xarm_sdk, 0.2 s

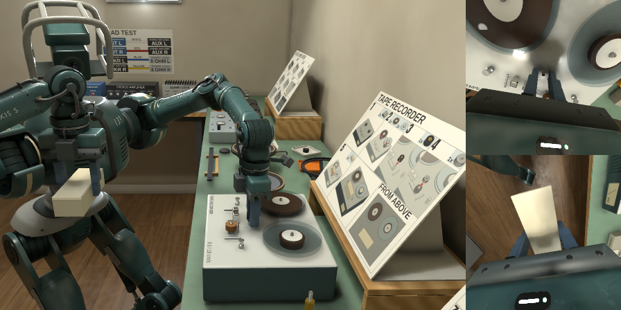R 322 -214 230, 0 0 -100, 82 57 0, 51. L 566 56 112, 0 0 -100, 70 -71 0, 20. Base. Camera 937 -617 561, -50 79 -35, 84 54 1
right.set_servo_cartesian([321.8, -214.0, 229.9, 179.8, 0.0, 124.5])
right.set_gripper_position(396)
left.set_servo_cartesian([565.6, 56.3, 111.6, -179.9, 0.1, 44.5])
left.set_gripper_position(157)
base.move(0.0, 0.0, 0.0)

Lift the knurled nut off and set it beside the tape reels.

right.set_servo_cartesian([321.7, -214.0, 230.1, 179.8, 0.0, 124.5])
right.set_gripper_position(320)
left.set_servo_cartesian([565.4, 56.3, 111.8, -179.8, 0.1, 44.6])
left.set_gripper_position(311)
